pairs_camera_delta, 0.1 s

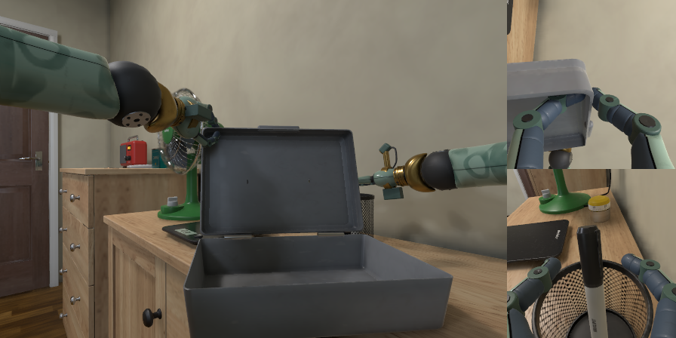R 206 31 588, -64 17 75, 77 5 64, 40, tips 0 -26 96, 0 25 97. L -61 -66 449, 41 7 91, -1 -100 8, 0, tips 0 2 95, 0 -9 96. Head -40 0. Camera 955, 0 -100 -1

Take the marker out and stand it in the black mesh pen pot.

R: position x=+5 y=+0 z=-4 grip=+1 index index_x=+0 index_y=+1 index_z=+0 | L: position x=+0 y=-1 z=+0 rotation rx=+0.1 ry=+0.0 rz=+0.0 thumb thumb_x=+0 thumb_y=-7 thumb_z=-4 index index_x=+0 index_y=+21 index_z=-13
